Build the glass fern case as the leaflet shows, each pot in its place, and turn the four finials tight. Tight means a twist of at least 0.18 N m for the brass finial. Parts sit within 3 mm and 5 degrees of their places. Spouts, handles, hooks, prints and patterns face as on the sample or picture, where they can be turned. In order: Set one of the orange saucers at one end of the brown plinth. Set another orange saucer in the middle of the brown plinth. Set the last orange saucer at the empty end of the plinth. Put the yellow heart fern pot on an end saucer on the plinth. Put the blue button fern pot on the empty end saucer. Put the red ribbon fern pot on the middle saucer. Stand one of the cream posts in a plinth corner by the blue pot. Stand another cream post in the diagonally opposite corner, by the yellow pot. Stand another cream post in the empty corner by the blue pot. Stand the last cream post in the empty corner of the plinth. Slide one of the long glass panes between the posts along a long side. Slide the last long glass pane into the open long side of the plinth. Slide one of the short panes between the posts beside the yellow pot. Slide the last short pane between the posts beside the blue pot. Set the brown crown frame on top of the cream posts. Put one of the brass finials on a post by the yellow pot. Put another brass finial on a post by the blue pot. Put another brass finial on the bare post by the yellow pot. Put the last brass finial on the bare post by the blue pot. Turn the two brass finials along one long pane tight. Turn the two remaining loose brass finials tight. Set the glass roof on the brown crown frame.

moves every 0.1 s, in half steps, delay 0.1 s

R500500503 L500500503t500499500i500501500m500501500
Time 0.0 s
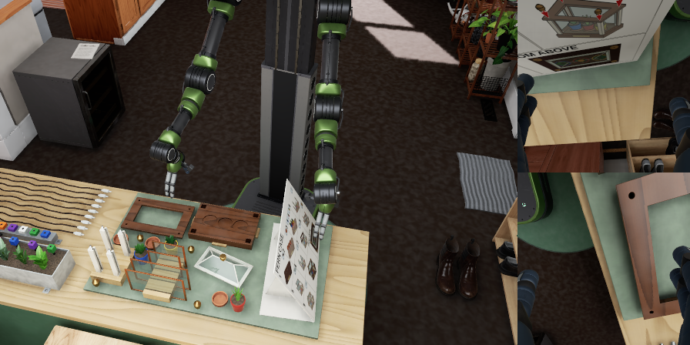C544 R418834586500600500462500408126t500425646i512574647m488574647e442747645 L564833534500600500538500592126t500575645i512426647m488426647e564749600

R496506507499498501500 L500500500500498500500t500491500i500509500m500509500
R488514513496496502500 L501498493497494500500t500488500i500512500m500512500
R475526529494488503500 L504492481493486499500t500489500i500511500m500511500
R460538548490482505500 L505486469487478499500t500489500i500511500m500511500
R447546574486474509500 L504482457483470498500t500489500i500511500m500511500
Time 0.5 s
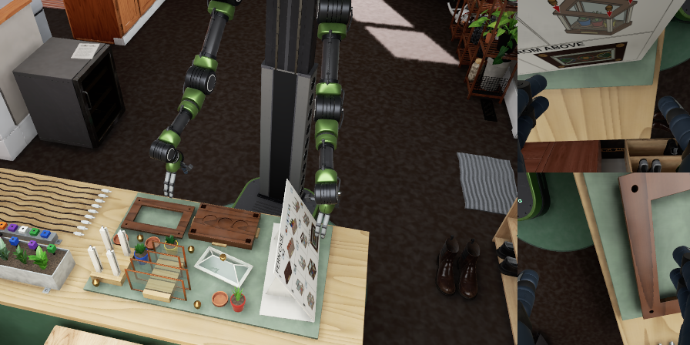C544 R416836588499600498465498406126t500425646i512574647m488574647e442749647 L565833533500600498534502594107t500563646i512439647m488439647e565748599

R437546597483470512500 L501476449479462499500t500489500i500511500m500511500
R436534618483466512500 L500472448477458498500t500489500i500511500m500511500
R439516632486466512500 L498468449477454498500t500489500i500511500m500511500
R446496639488466510500 L494464453476454497500t500499500i500501500m500501500
R454480643492468509500 L493460458476454497500t500491499i500507499m500507499
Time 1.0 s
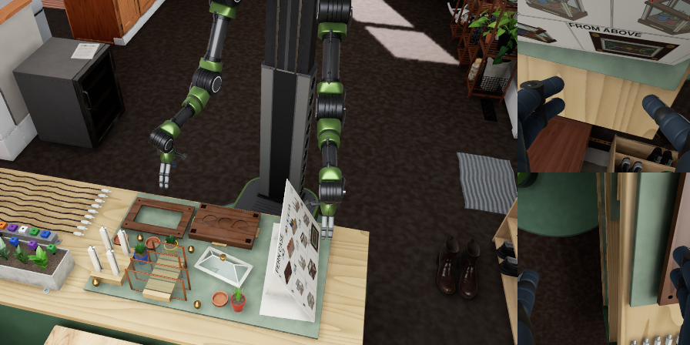C544 R402842611494599485489485402126t500425646i512574647m488574647e448767675 L565827521505598483504517598073t500546646i512455647m488455647e566746596

R459466643495470509500 L489458465476454497500t500496500i500504500m500504500
R463456641497472506500 L488454469476454497500
R468448640500474506500 L484450474474456495500t500489499i500509500m500509500
R469442638503476503500 L484444476476456494500t500499500i500501500m500501500
R470438637506476503500 L484442482477454495500t500502500
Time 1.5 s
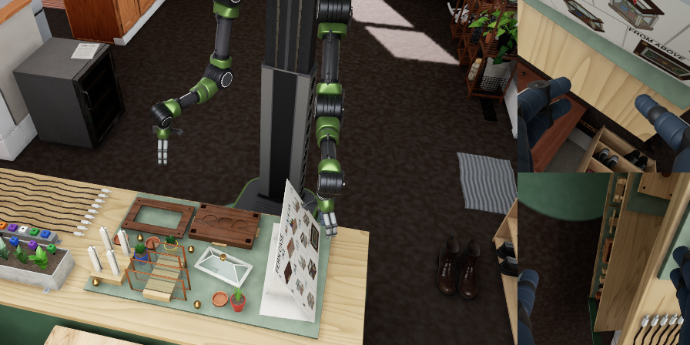C544 R395834637493598481508482402126t500425646i512574647m488574647e456773693 L563818514515595471477532592058t500537645i512462647m488462647e565749599

R470436634507478501500 L484436485477454495500
R472434632510478501500 L483434489477454495500
R473432631511478500500 L483430492477454495500
R471430630511478500500 L483428492477454495500
R471430630511478500500 L484426493479454496500
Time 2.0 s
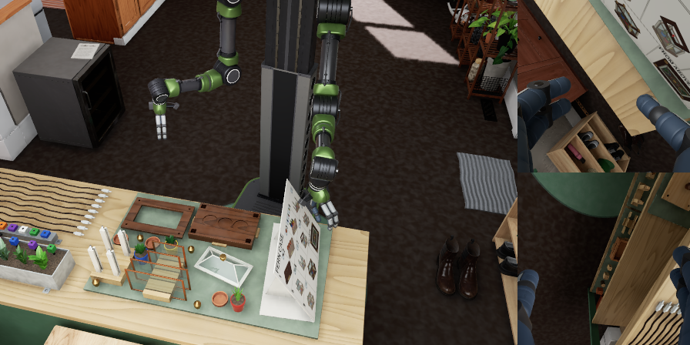C544 R389821664496599485524487404126t500425646i512574647m488574647e465775705 L559805511529588463452547574064t500541646i512460647m488460647e563753604

R471428630513480498500 L484426496477454498500
R470430631513480498500 L484424496477454498500
R469428630513480498500 L484424496477452498500
R469430630513478498500 L484422496479452496500
R470432623513480498500 L483420498479452496500
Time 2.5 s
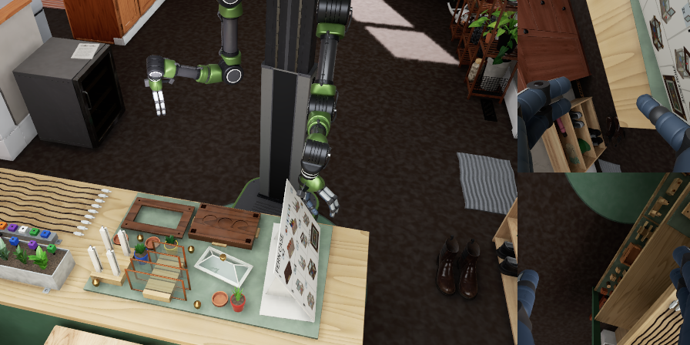C544 R383805693499600493539494408126t500425646i512574647m488574647e468775707 L556787509545581462431558544064t500542646i512460647m488460647e559754606

R472438611513482498500 L484420499479454496500
R477450591511486500500 L484420499477454498500
R485464568508488500500 L486422498477454498500
R491478544 L486422498477454498500
L486420498479454499500
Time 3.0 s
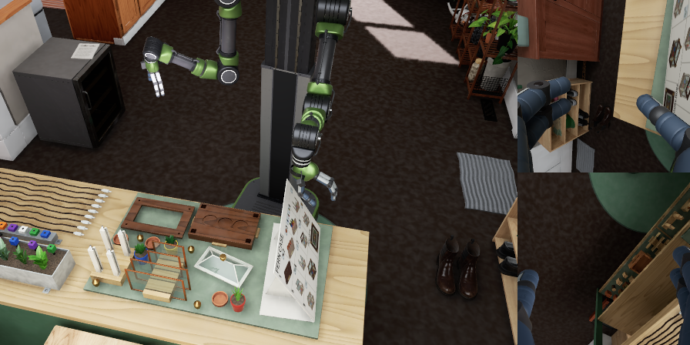C544 R379795709500600499547499412126t500425646i512574647m488574647e466775706 L554773509557575467424563514064t500542646i512460647m488460647e555752604

L487420499479452499500
L486420498479452499500
L486420498479452499500
L487420499479454499500
L487422499479454499500
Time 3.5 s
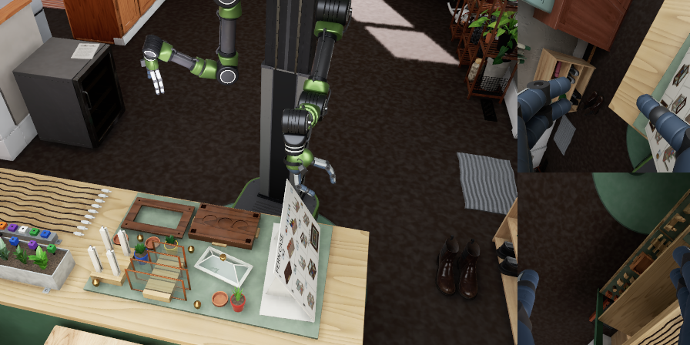C544 R378794711500600500548500412126t500425646i512574647m488574647e465775706 L551756508567571477425563479064t500542646i512460647m488460647e550746600

L489420498479454499500
L489420498479454499500
L487420499479454499500
L489420500477452501500
L489420500477452501500
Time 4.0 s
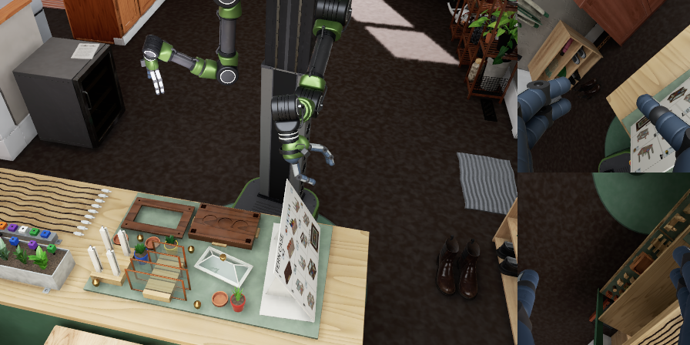C544 R378794711500600500548500412126t500425646i512574647m488574647e465775706 L548740508572568489438558447064t500542646i512460647m488460647e545738594

L490420499477454501500
L490420499477454501500
L490420499477454501500
L490420499477454501500
L489420500477454501500
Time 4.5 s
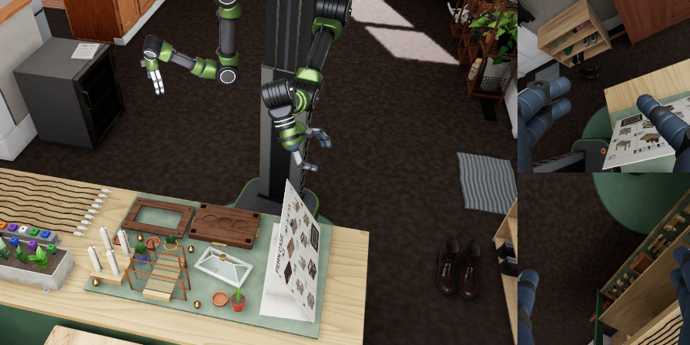C544 R378794711500600500548500412126t500425646i512574647m488574647e465775706 L546723507573568503459547422064t500542646i512460647m488460647e539727588

L490420502477454501500
L490424502479456499500
L493432502480460501500
L496446502486468500500
L499460501489476500500
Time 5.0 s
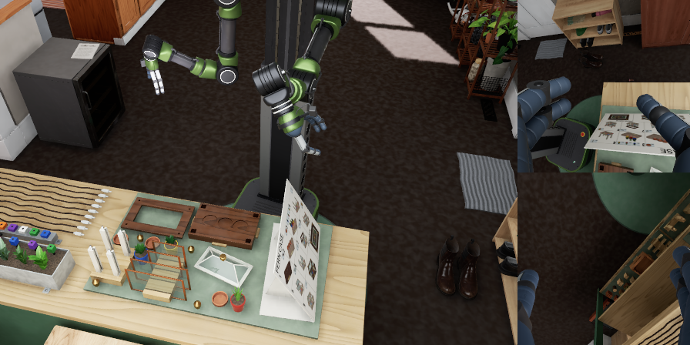C544 R378794711500600500548500412126t500425646i512574647m488574647e465775706 L543708507570570515486534407064t500542646i512460647m488460647e535713583

L500476503492484500500
L501488501
hold
L501498501500500500500
L503500503
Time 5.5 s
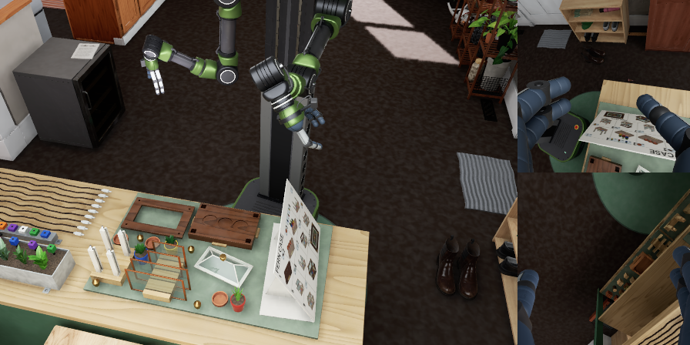C544 R378794711500600500548500412126t500425646i512574647m488574647e465775706 L543704507569570518495530405064t500542646i512460647m488460647e534707581

hold
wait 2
R503502503 L504502504
L506502505
hold
R503502503 L504502504
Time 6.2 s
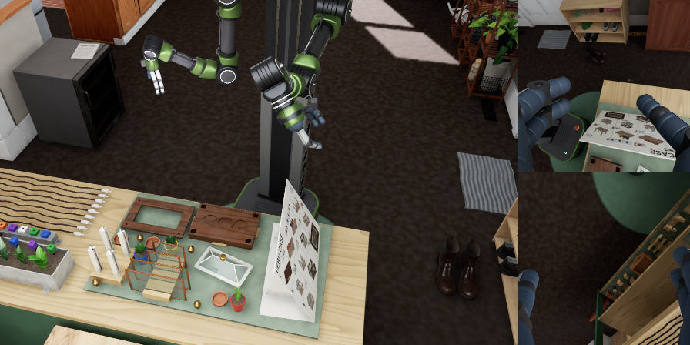C544 R378794711500600500548500412126t500425646i512574647m488574647e465775706 L543704508569570518494530405064t500542646i512460647m488460647e534708581

hold
hold
B502498501
B507493503
B515485507
B524477511
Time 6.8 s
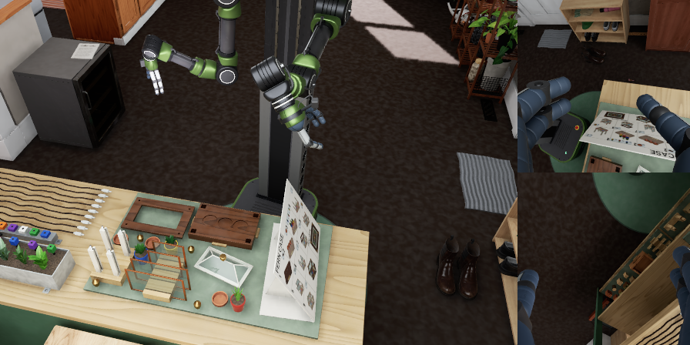C544 R377794710500600500549500413126t500425646i512574647m488574647e464775705 L543704507568571519495530405064t500542646i512460647m488460647e533708581

B531470514
B537465516
B542461518
B546457520
B547455521
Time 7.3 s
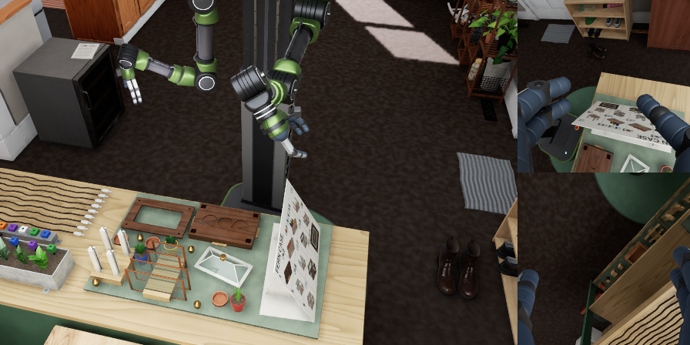C544 R352794689500600500554500416126t500425646i512574647m488574647e442775692 L529704497567570523501530405064t500542646i512460647m488460647e518707571

B548455521
B547456521
B545457520
B541461519
B537465516
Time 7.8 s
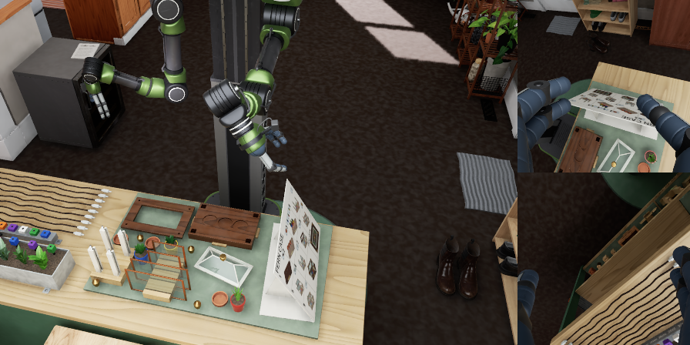C544 R322794661500600500560500420126t500425646i512574647m488574647e411775670 L514704483565570528508530405064t500542646i512460647m488460647e497708556

B530471514
B523478511
B515485507
B508493503
hold
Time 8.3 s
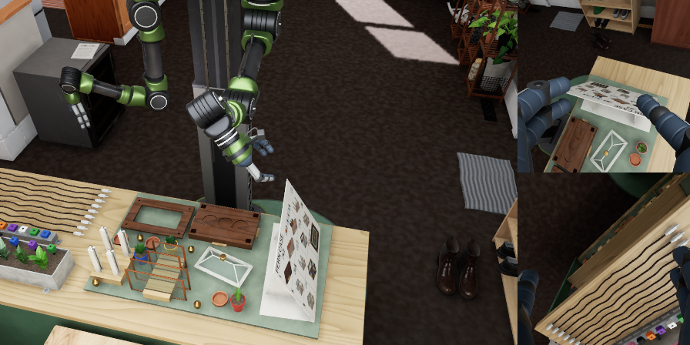C544 R307794644500600500564500423126t500425646i512574647m488574647e394775656 L506704475564570531512530405064t500542646i512460647m488460647e485708546

hold
hold
hold
hold
hold
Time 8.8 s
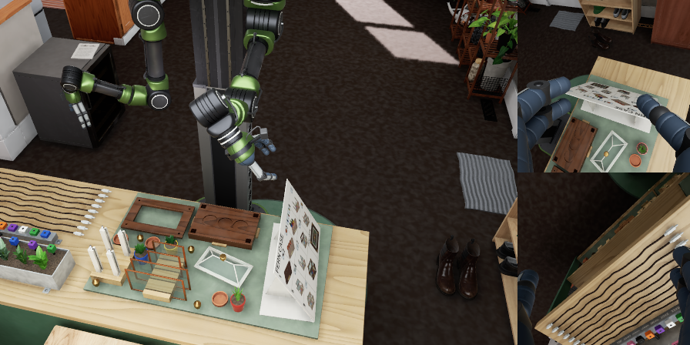C544 R308794645500600500564500423126t500425646i512574647m488574647e394775656 L507704475564570531512530405064t500542646i512460647m488460647e485708546

hold
hold
hold
hold
hold
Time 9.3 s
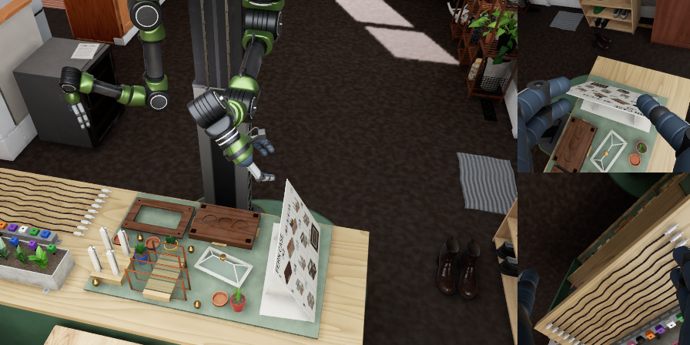C544 R307794645500600500564500423126t500425646i512574647m488574647e394775655 L507704475564570531512530405064t500542646i512460647m488460647e484708546

hold
hold
hold
R501508501e494506497 L502508504e500498497
R503518503e494518497 L503518506e500508497
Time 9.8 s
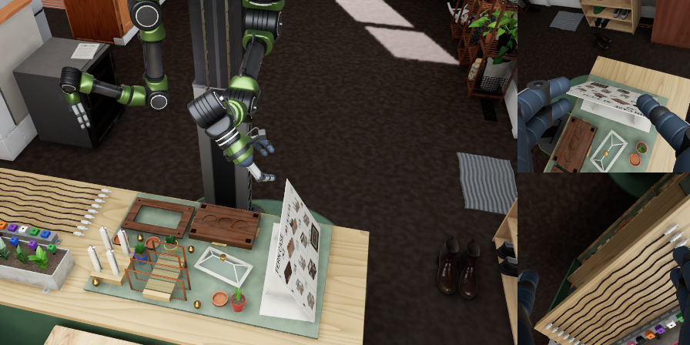C544 R307794644500600500564500423126t500425646i512574647m488574647e394775655 L507704475564570531512530405064t500542646i512460647m488460647e485708546

R503532503e494532497 L504532504e500522497
R503544503e494544497 L503544503e500534497
R501556501e496552499 L501556501e500544497
R501568501e499556499 L501568501e500552500
R500570503e499556499 L500570503e500554500
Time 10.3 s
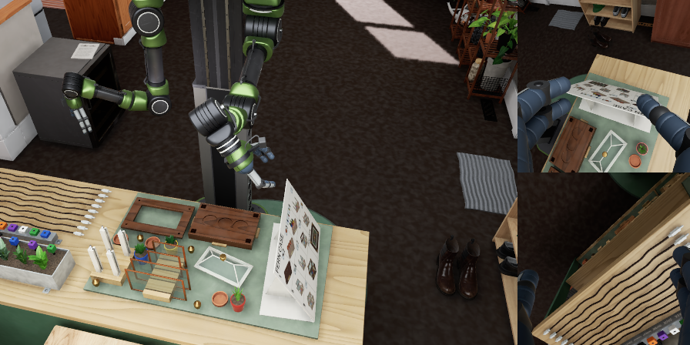C544 R307802645500600500564500423126t500425646i512574647m488574647e394781656 L507712475564570531512530405064t500542646i512460647m488460647e485714546

R500564503e497556500 L502564504e499552499
R500558503e496556499 L502558504e500548497
R501558501e496556499 L503558503e500546497
R501556501e494556497 L503556503e500544497
R501556501e494556497 L503556503e500546497
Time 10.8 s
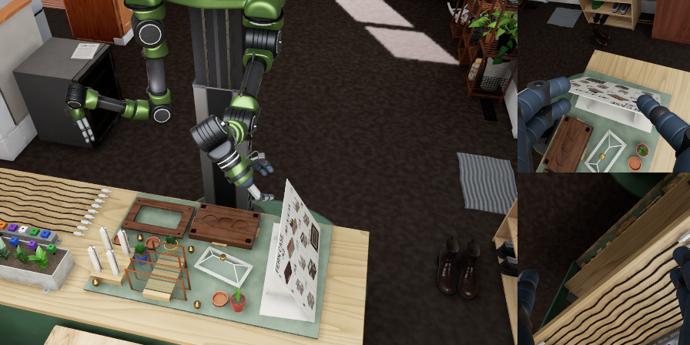C544 R307815645500600500564500423126t500425646i512574647m488574647e394792656 L507724475564570531512530405064t500542646i512460647m488460647e485727546

R501558501e494556497 L503558503e500546497
R501556501e494556497 L503556503e500546497
R501556501e494556497 L502556504e500546497
R500556503e494556497 L502556504e500546497
R500558503e496556499 L502558504e500546497
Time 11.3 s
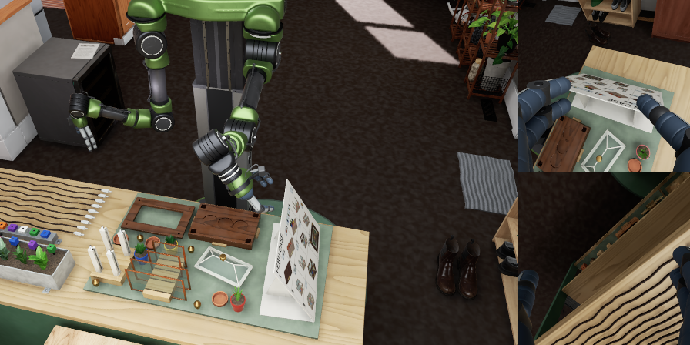C544 R307827645500600500564500423126t500425646i512574647m488574647e394806656 L507737475564570531512530405064t500542646i512460647m488460647e485740546

R500558503e496556499 L501558501e500546497
R501556501e494556497 L501556501e500544497
R501556501e494556497 L501554501e498544496
R501556501e494556497 L503556503e500546497
R501558501e496556499 L502558504e500548497
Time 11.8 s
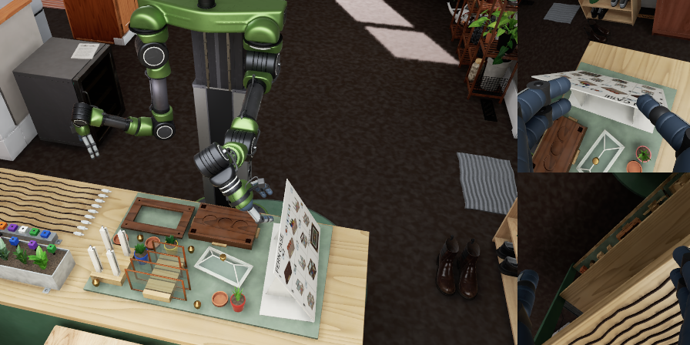C544 R307838645500600500564500423126t500425646i512574647m488574647e394817656 L507748475564570531512530405064t500542646i512460647m488460647e485751546

R501556501e496556499 L502556504e500548497
R501550501e491556497 L502550504e498542496
R501540501e490554496 L501540501e500534494
R500528503e490538496 L501528501
hold
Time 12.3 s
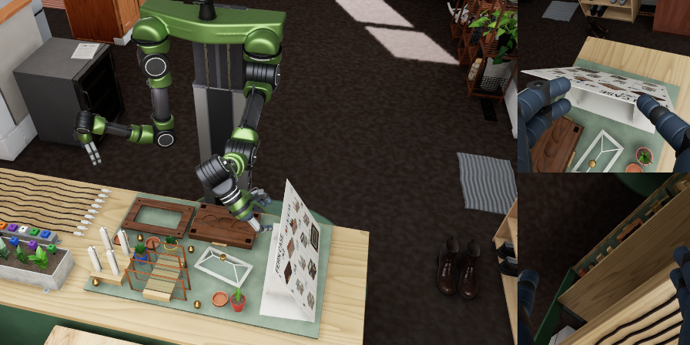C544 R307847645500600500564500423126t500425646i512574647m488574647e394826656 L507757475564570531512530405064t500542646i512460647m488460647e485760546

hold
hold
hold
L497512503500504503500
L492526503500508506500
L483548503500516511500
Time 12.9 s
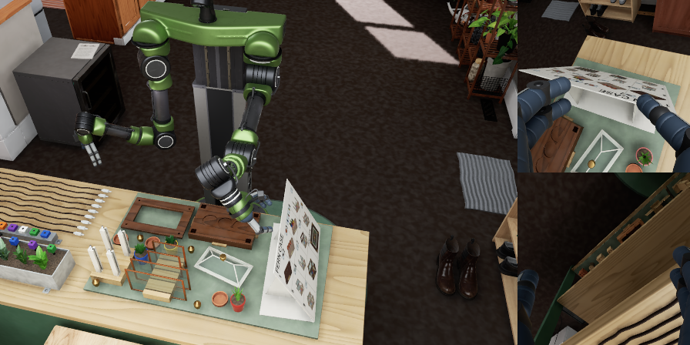C544 R307848645500600500564500423126t500425646i512574647m488574647e394829655 L507758475564570530512530405064t500542646i512460647m488460647e485762546

R501502501 L475570504501524517500
L466592504499532524500
L459608503501536528500
L455616501501540531500
L453620500501542531500
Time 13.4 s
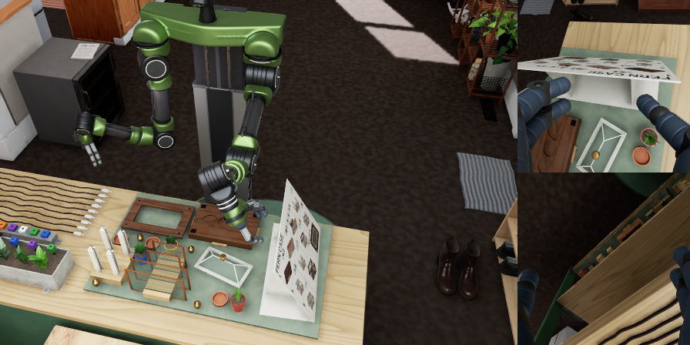C544 R307848645500600500564500423126t500425646i512574647m488574647e394829655 L501772475559578520492531405064t500542646i512460647m488460647e485774550

L452622499501542534500
L450624497502542532500
L449624496502540532500
L449626493502540532500
L447626492504540534500
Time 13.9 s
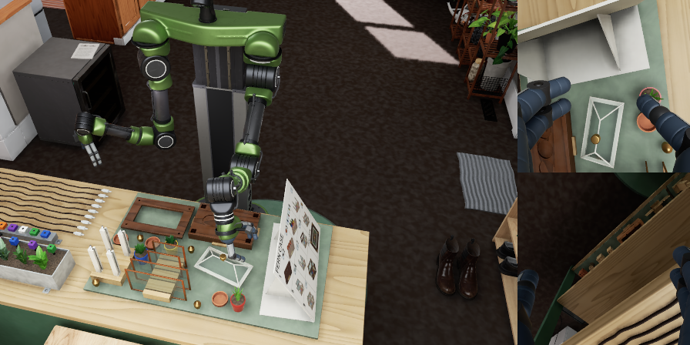C544 R307848645500600500564500423126t500425646i512574647m488574647e394829655 L490797474545589506459527413064t500542646i512460647m488460647e488788558

L447626489504542534500
L446628488505542535500
L446628485505542535500
L447628483505540535500
L447628480505540532500
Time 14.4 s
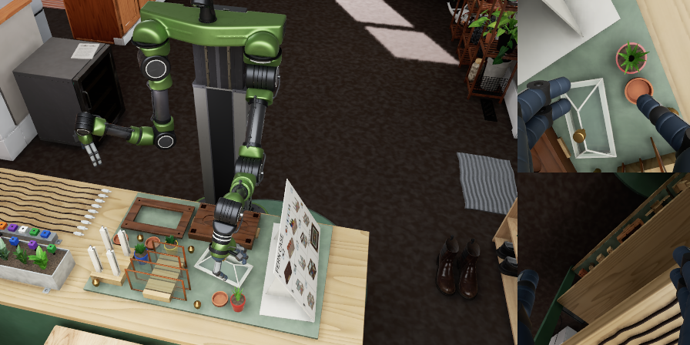C544 R307848645500600500564500423126t500425646i512574647m488574647e394829655 L478825470522598499428515432064t500542646i512460647m488460647e492797564

L451620482504536531500
L457606482504532528500
L468582484504526523500
L478556488502518516500
L490532493
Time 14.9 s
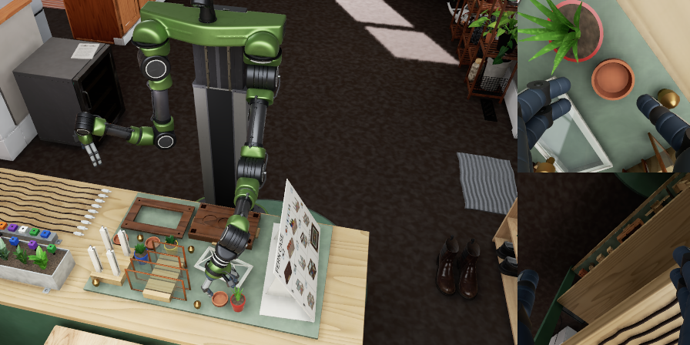C544 R307848645500600500564500423126t500425646i512574647m488574647e394829655 L469845467504600500413503450064t500542646i512460647m488460647e494794561

L496516499
hold
hold
L501502501500502500500
hold
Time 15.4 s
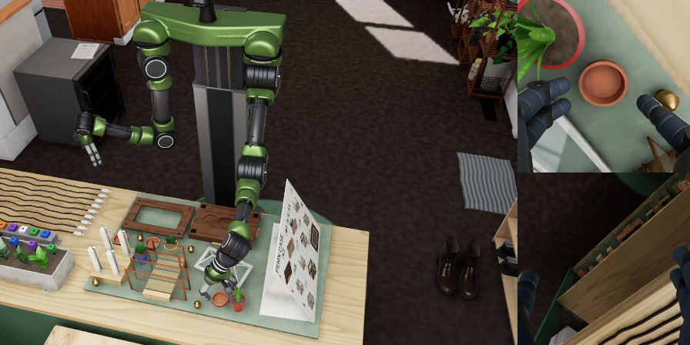C544 R307848645500600500564500423126t500425646i512574647m488574647e394829655 L467849466500600500411500454064t500542646i512460647m488460647e494792560

hold
hold
L501506501
L501512501
L501522499499500501500
L501528499
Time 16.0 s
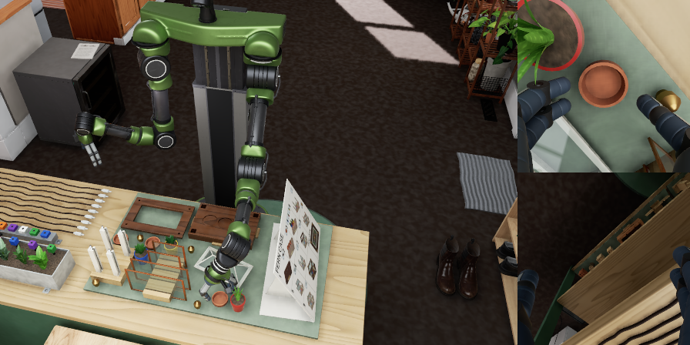C544 R307848645500600500564500423126t500425646i512574647m488574647e394829655 L467850466500600500411500454064t500542646i512460647m488460647e494792559

L503532500
L501530501
L501524501
L500518500
hold
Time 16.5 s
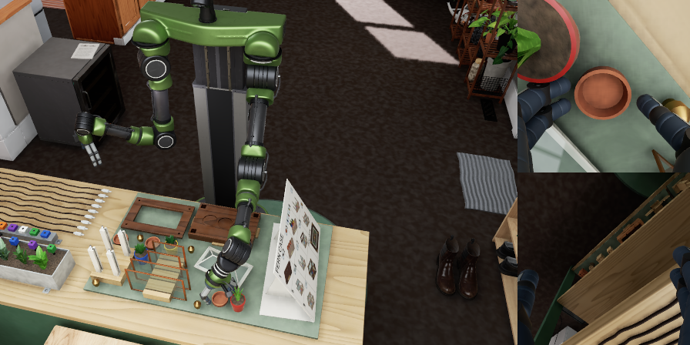C544 R307848645500600500564500423126t500425646i512574647m488574647e394829655 L467856465500600500411500454064t500542646i512460647m488460647e494791559

hold
hold
Lt500496500i500504500m500504500
Lt500495500i500505500m500505500
Lt500495500i500505500m500505500
Lt500495500i500505500m500505500
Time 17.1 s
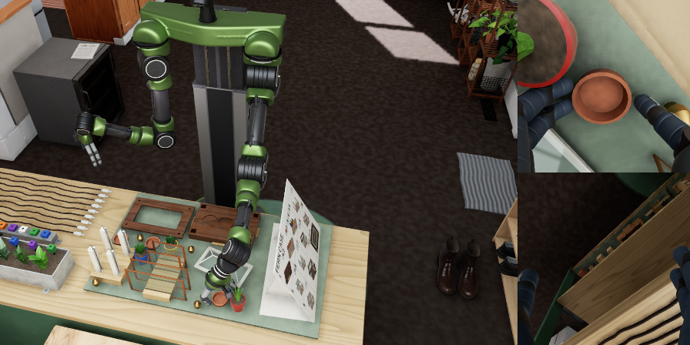C544 R307848645500600500564500423126t500425646i512574647m488574647e394829655 L467857465500600500411500454057t500538646i512463647m488463647e494791559

Lt500495500i500505500m500505500
Lt500495500i500505500m500505500
Lt500499500i500501500m500501500
Lt500495499i500503499m500504499
Lt500490498i500506499m500507499
Lt500488497i500509498m500509498
L501500501
L501494501i500510498m500510498
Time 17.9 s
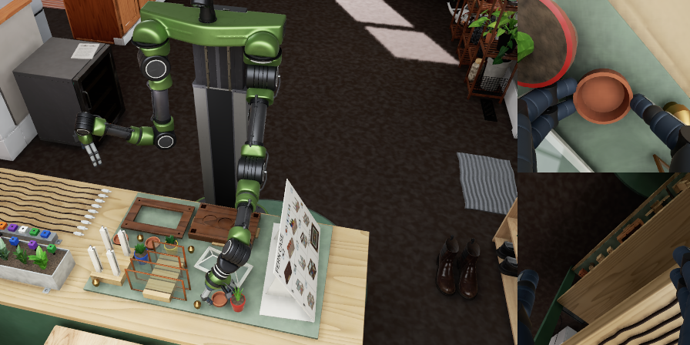C544 R307848645500600500564500423126t500425646i512574647m488574647e394829655 L467857465500600500411500454050t500534645i512467647m488466647e494791559

L503488503t500489498
L504476507
L507466513
L514458529500498500500
L523452549500496500500
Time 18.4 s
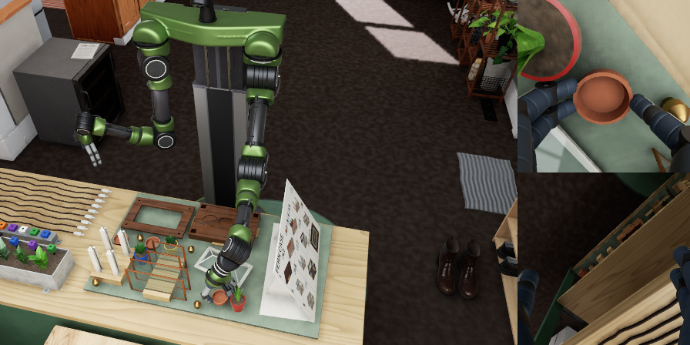C544 R307848645500600500564500423126t500425646i512574647m488574647e394829655 L468853466500600500411500454050t500534645i512467646m488466647e495794561

L535448571500494500500
L545448592500492500500
L551450609501490501500
L552456620501490501500
L548466627503490500500
